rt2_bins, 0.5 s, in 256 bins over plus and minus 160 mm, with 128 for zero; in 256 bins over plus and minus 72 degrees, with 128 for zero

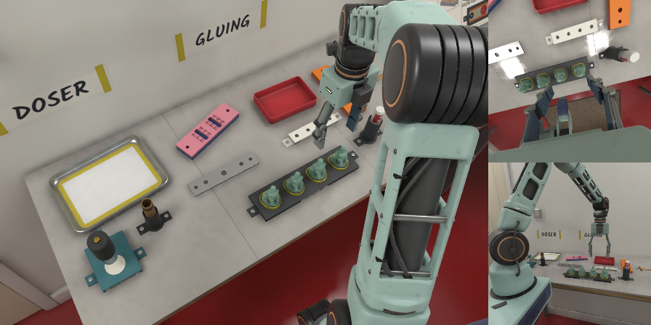R 404 -271 153, -7 0 -100, 0 -100 0, 80. Base. Camera 37 204 906, 45 -29 -84, -52 -85 1

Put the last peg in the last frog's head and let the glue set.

1 128 128 128 128 128 128 106 128 128 128
